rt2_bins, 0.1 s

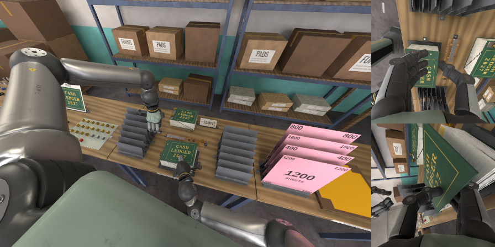R 426 200 133, 75 50 -44, -27 -38 -89, 0, tips 0 10 131, 23 23 148, 0 23 147, -23 23 147. L 485 376 254, 0 0 -100, 98 17 0, 21, tips 0 20 145, 23 -19 147, 0 -18 146, -23 -18 147. Base. Camera 126 35 820, 60 27 -75, 41 -91 0

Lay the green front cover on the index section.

0 128 128 128 126 127 128 255 128 128 128 128 128 128 128 128 128 128 128 128 125 124 111 128 128 128 213 128 128 128 128 128 128 128 128 128 128 128 128 128 128 128
